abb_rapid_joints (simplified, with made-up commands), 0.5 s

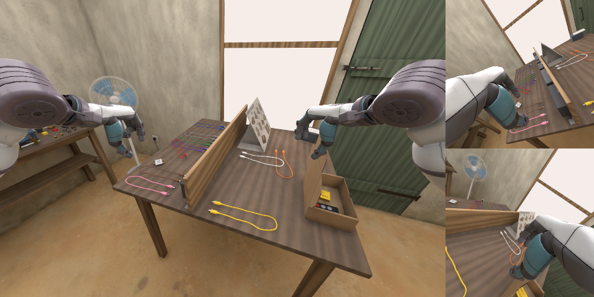R joints 77 59 -25 130 56 -87 40, 662 -267 1164, 25 5 -97, 95 16 25, 65, tips 21 15 153, 30 101 154, 6 100 155. L joints 81 64 -30 130 58 -82 42, 658 274 1164, 25 -4 -97, -95 16 -25, 31, tips 21 -23 153, 21 -93 155, 9 -54 93. Torso joints 436. Base. Head 0 31. Camera 227 0 1413, 85 0 -52, 0 -100 0
T_ROB_R: MoveAbsJ [77.5,59.3,-24.8,130.0,56.2,-86.7,39.8], v10, fine, tool0;
T_ROB_R: g_MoveTo 64.9;
T_ROB_R: Set_thumb [21.1,15.1,153.3];
T_ROB_R: Set_index [29.9,100.9,154.5];
T_ROB_R: Set_middle [5.7,100.0,154.5];
T_ROB_L: MoveAbsJ [81.2,64.4,-30.4,130.4,58.4,-82.2,42.2], v10, fine, tool0;
T_ROB_L: g_MoveTo 30.7;
T_ROB_L: Set_thumb [21.0,-22.6,153.5];
T_ROB_L: Set_index [21.5,-93.4,154.6];
T_ROB_L: Set_middle [8.8,-54.1,92.7];
Set_torso [436.4];
Set_base [0.0,0.0,0.0];
Set_head [0.0,31.5];

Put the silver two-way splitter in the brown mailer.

T_ROB_R: MoveAbsJ [77.5,59.3,-24.8,130.1,56.2,-86.8,39.8], v80, fine, tool0;
T_ROB_R: g_MoveTo 65.2;
T_ROB_R: Set_thumb [21.0,15.3,153.3];
T_ROB_R: Set_index [29.9,101.1,154.6];
T_ROB_R: Set_middle [5.6,100.3,154.6];
T_ROB_L: MoveAbsJ [81.2,64.5,-30.3,130.5,58.4,-82.1,42.2], v150, fine, tool0;
T_ROB_L: g_MoveTo 30.4;
T_ROB_L: Set_thumb [21.0,-22.8,153.5];
T_ROB_L: Set_index [21.2,-93.0,154.6];
T_ROB_L: Set_middle [8.8,-54.1,92.8];
Set_base [42.1,86.8,-4.6];
